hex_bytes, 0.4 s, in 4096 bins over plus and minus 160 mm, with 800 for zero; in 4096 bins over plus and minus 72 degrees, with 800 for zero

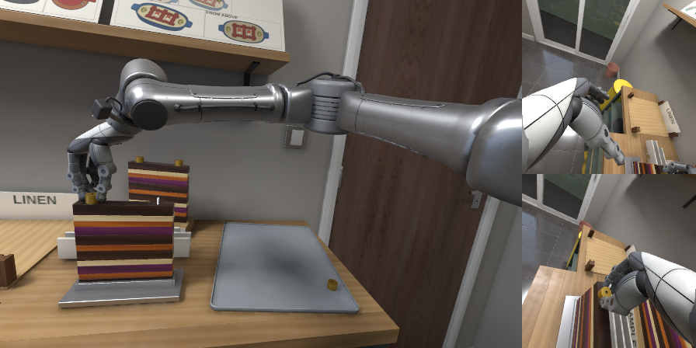R -311 168 463, 1 100 -1, -96 1 26, 14, tips 16 35 134, 26 66 136, 6 65 134, -11 62 132. L -370 15 163, -12 59 80, 86 -33 38, 104, tips 9 10 133, 25 -112 135, 7 -113 135, -11 -113 131. Base. Camera 386, 2 21 98, 100 -9 0

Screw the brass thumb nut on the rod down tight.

80D8128007FD7FCD34FFF7FF7AF81C80782580E80081C807800800800801800803800800800000800800800800800800800800800800800800800800800
